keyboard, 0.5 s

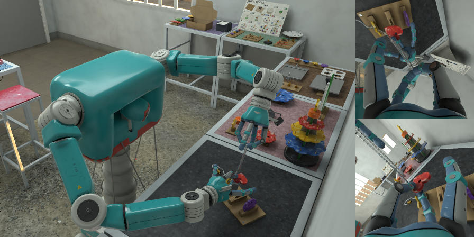R 216 707 758, 71 11 70, -7 99 -8, 0, tips 0 -6 122, 75 0 122, 0 8 123, -83 0 119. L 232 564 744, -27 84 -47, 87 0 -50, 0, tips 0 3 112, 75 0 122, 0 -5 113, -75 0 122. Base. Camera 817, 2 53 85, 100 -3 0

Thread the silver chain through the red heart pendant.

R> x1 L> f1 s2
